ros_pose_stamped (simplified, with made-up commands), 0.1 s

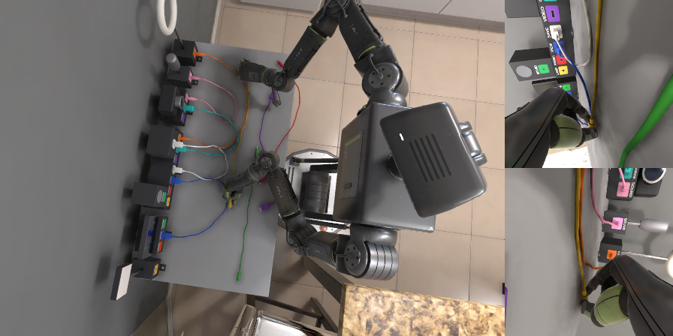R 445 -419 12, 29 -76 -59, 94 33 4, 0, tips 14 37 123, 16 59 125, 7 44 63, -10 43 56, -22 42 51. L 412 123 11, 2 81 -59, -100 -1 -5, 0, tips 14 -44 125, 14 -69 126, 6 -43 74, -10 -40 66, -22 -40 59. Base. Camera 340 145 1131, 2 -14 -99, -99 -15 1
right_pose: {position: {x: 0.4451, y: -0.4191, z: 0.0124}, orientation: {x: 0.526, y: 0.719, z: -0.247, w: 0.381}}
right_gripper: {position: 0.0000}
right_thumb: {thumb_x: 0.0143, thumb_y: 0.0370, thumb_z: 0.1232}
right_index: {index_x: 0.0158, index_y: 0.0589, index_z: 0.1247}
right_middle: {middle_x: 0.0067, middle_y: 0.0445, middle_z: 0.0629}
right_ring: {ring_x: -0.0098, ring_y: 0.0426, ring_z: 0.0559}
right_little: {little_x: -0.0220, little_y: 0.0416, little_z: 0.0510}
left_pose: {position: {x: 0.4115, y: 0.1230, z: 0.0110}, orientation: {x: -0.642, y: 0.618, z: 0.307, w: 0.335}}
left_gripper: {position: 0.0000}
left_thumb: {thumb_x: 0.0139, thumb_y: -0.0435, thumb_z: 0.1251}
left_index: {index_x: 0.0143, index_y: -0.0687, index_z: 0.1262}
left_middle: {middle_x: 0.0063, middle_y: -0.0435, middle_z: 0.0742}
left_ring: {ring_x: -0.0096, ring_y: -0.0398, ring_z: 0.0656}
left_little: {little_x: -0.0215, little_y: -0.0396, little_z: 0.0591}
base: {forward: 0.0000, left: 0.0000, turn_left: 0.000}

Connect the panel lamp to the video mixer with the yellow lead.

right_pose: {position: {x: 0.4448, y: -0.4167, z: 0.0317}, orientation: {x: 0.525, y: 0.719, z: -0.248, w: 0.381}}
right_thumb: {thumb_x: 0.0156, thumb_y: 0.0432, thumb_z: 0.1215}
right_index: {index_x: 0.0168, index_y: 0.0525, index_z: 0.1225}
right_middle: {middle_x: 0.0066, middle_y: 0.0446, middle_z: 0.0635}
right_ring: {ring_x: -0.0100, ring_y: 0.0425, ring_z: 0.0561}
right_little: {little_x: -0.0217, little_y: 0.0415, little_z: 0.0509}
left_pose: {position: {x: 0.4107, y: 0.1232, z: 0.0161}, orientation: {x: -0.640, y: 0.620, z: 0.311, w: 0.331}}
left_thumb: {thumb_x: 0.0155, thumb_y: -0.0487, thumb_z: 0.1239}
left_index: {index_x: 0.0159, index_y: -0.0602, index_z: 0.1247}
left_middle: {middle_x: 0.0061, middle_y: -0.0435, middle_z: 0.0739}
left_little: {little_x: -0.0213, little_y: -0.0395, little_z: 0.0589}
